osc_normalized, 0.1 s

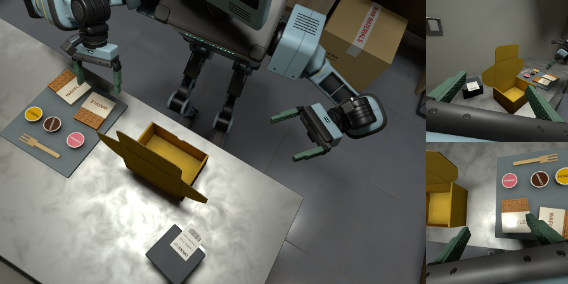R 461 -231 962, 45 16 -88, 10 -99 -13, 104. L 447 300 1078, 67 -74 -7, -73 -65 -21, 110. Base. Camera 835 169 1752, -41 -4 -91, -38 92 13

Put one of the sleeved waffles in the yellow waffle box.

[-0.004, -0.053, -0.113, -0.055, 0.075, -0.063, -0.89, 0.000, 0.000, 0.000, 0.000, 0.000, 0.000, -1.00, 0.000, 0.000, 0.000]
